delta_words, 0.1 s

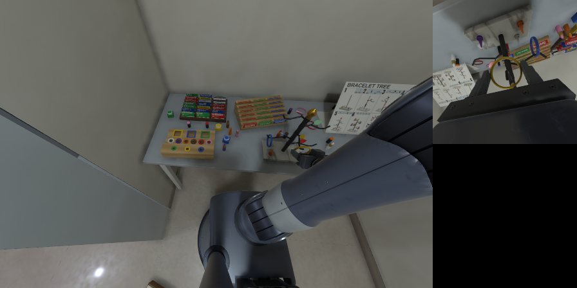R 375 551 307, 6 65 76, -100 0 9, 69. Base. Camera 742, 0 84 54, 100 0 0

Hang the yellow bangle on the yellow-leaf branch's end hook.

R right 1 down 16 away 17 tipaway 0 close 6
